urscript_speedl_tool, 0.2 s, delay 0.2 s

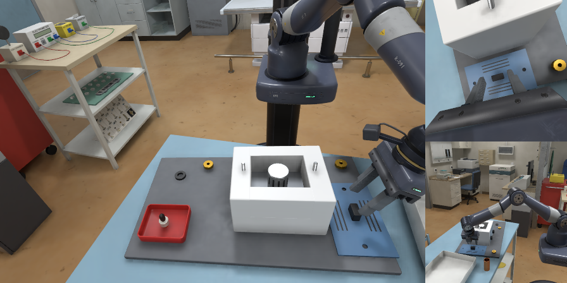R 260 468 340, -43 90 5, 11 0 99, 50. Base. Camera 1345, -7 63 77, 99 12 0

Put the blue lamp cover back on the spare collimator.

speedl(in_tool([-0.029, 0.000, 0.054, -0.01, -0.04, -0.01]), a=5)
rq_move(208)
set_base([0.000, 0.000, 0.00])
